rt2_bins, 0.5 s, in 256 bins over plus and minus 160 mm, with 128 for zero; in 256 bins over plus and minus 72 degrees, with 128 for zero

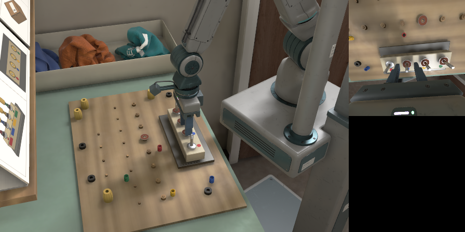R 173 346 86, -1 -1 -100, 93 -37 0, 38. Base. Camera -543 916 867, 63 -46 -63, -59 -81 0

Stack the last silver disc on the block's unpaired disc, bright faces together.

0 163 161 140 128 128 128 167 128 128 128
